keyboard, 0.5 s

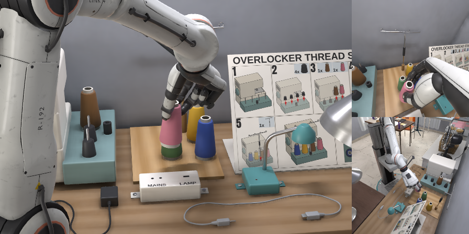R -11 573 1265, -38 90 22, 54 2 84, 33, tips 21 39 176, 33 93 178, 9 94 178, -14 58 84, -31 58 76. Base. Camera 746, -1 43 90, 100 1 0

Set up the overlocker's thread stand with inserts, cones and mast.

> a43 r87 w39 k4 q1 j2 x15 index 0 -1 0 ring 0 1 -2 little -1 1 -2
